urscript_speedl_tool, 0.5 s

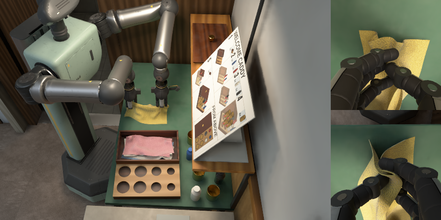R -187 1194 977, -1 100 2, -2 -2 100, 0, tips 0 -5 141, 23 0 143, 0 12 147, -23 1 143. L -23 1192 987, -1 100 1, 4 1 -100, 0, tips 0 8 142, 23 7 142, 0 -7 149, -23 7 143. Base. Camera 2065, 0 78 62, 100 0 0

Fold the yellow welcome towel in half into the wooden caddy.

speedl(in_tool([0.000, 0.003, -0.052, 0.00, 0.00, 0.00]), a=5) # right
rq_move(255) # right
set_thumb([0.000, 0.000, 0.000]) # right
set_index([0.000, 0.000, 0.000]) # right
set_middle([0.000, 0.000, 0.000]) # right
set_ring([0.000, 0.000, 0.000]) # right
speedl(in_tool([0.000, 0.008, -0.050, 0.00, 0.00, 0.00]), a=5) # left
rq_move(255) # left
set_thumb([0.000, 0.000, 0.000]) # left
set_index([0.000, 0.000, 0.000]) # left
set_middle([0.000, 0.000, 0.000]) # left
set_ring([0.000, 0.000, 0.000]) # left
set_base([0.000, 0.000, 0.000])
